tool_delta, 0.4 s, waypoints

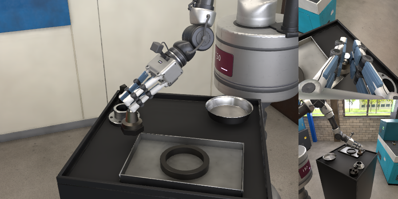R -66 442 882, -75 54 -38, -46 0 89, 15. Camera 1587, -2 45 89, 100 4 0

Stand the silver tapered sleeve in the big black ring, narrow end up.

R467355443512500492485
